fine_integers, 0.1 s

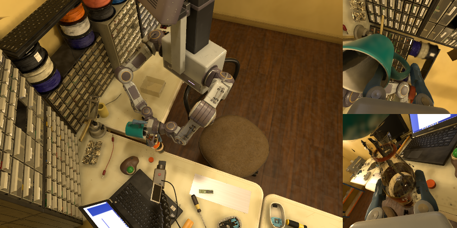R 390 86 140, 50 84 -21, 74 -54 -39, 58. L 430 25 310, 53 -84 -10, 6 -9 99, 41. Base. Camera 683 548 1282, -36 -39 -85, -70 71 -2
38990,8583,14015,-18625,-5898,-11840,5813,42973,2482,30971,16259,4695,4154,4094,0,0,0

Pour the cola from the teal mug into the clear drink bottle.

39020,8586,14068,-18611,-5885,-11841,5235,42924,2704,31036,16022,4628,4193,3173,5,1,0
